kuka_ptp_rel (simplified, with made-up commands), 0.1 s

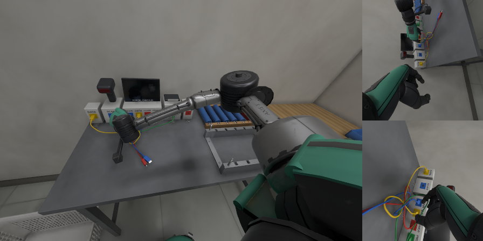R joints 104 38 -111 112 21 -73 39, 598 -136 887, 51 -60 -62, 78 63 3, 20, tips 15 23 124, 14 72 126, 6 44 74, -10 41 65, -22 39 60. L joints 75 79 -62 123 79 -44 -43, 535 232 971, 62 17 -77, -26 97 0, 19, tips 15 -23 124, 15 -71 126, 6 -44 74, -10 -40 66, -21 -39 59. Torso joints 203. Base. Head -36 31. Camera 150 -53 1261, 59 -50 -63, -58 -81 10

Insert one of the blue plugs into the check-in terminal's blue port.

R: PTP_REL {A1 -0.96, A2 -2.77, A3 1.78, A4 -1.42, A5 2.98, A6 -7.14, A7 3.30}
R: GRIP(18.5)
L: PTP_REL {A1 0.03, A2 -0.08, A3 0.00, A4 -0.03, A5 -0.05, A6 -0.06, A7 0.04}
L: GRIP(19.4)
